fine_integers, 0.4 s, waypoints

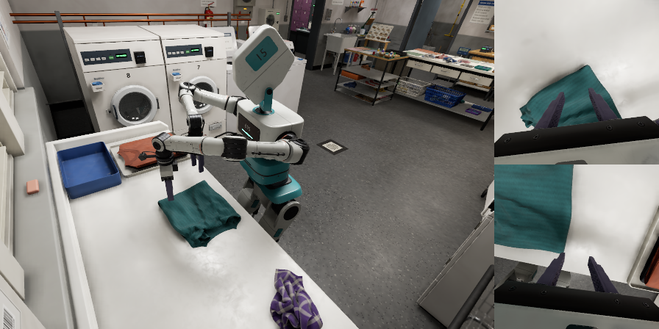R 358 -124 949, 0 -1 -100, 21 -98 1, 58. L 537 31 960, -1 0 -100, -21 -98 0, 60. Base. Camera 692 932 1731, -42 -71 -57, -88 48 6
35786,-12413,94864,31143,3272,-74,5810,53722,3069,95953,31202,-3343,-122,6031,0,0,0

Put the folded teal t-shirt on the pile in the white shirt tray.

37180,-6344,92076,31134,3834,-76,5810,55380,-1444,92124,31145,3844,-33,6031,2,1,3
